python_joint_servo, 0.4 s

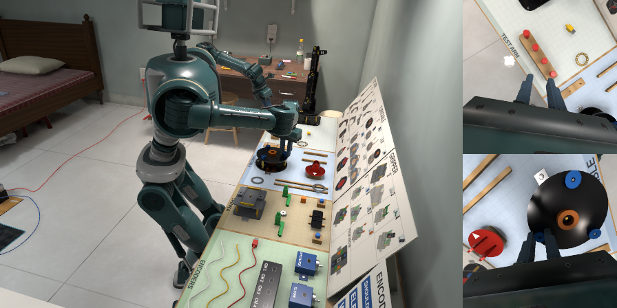R joints 81 -6 -100 71 -95 78 -155, 437 103 847, 1 0 -100, -80 61 -1, 19. L joints 66 91 -76 130 -121 73 72, 388 405 934, 39 19 -90, 45 -89 1, 27. Torso joints 393. Base. Camera 188 -1161 1547, 1 87 -49, 100 0 2
right.servo_j([1.419, -0.098, -1.753, 1.231, -1.666, 1.365, -2.709])
right.gripper.move(0.019)
left.servo_j([1.151, 1.582, -1.328, 2.267, -2.106, 1.268, 1.261])
left.gripper.move(0.027)
torso.move(0.393)
base.move(0.000, 0.000, 0.000)

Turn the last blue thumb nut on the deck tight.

right.servo_j([1.396, -0.094, -1.720, 1.229, -1.698, 1.392, -2.313])
right.gripper.move(0.010)
left.servo_j([1.151, 1.582, -1.328, 2.268, -2.105, 1.270, 1.261])
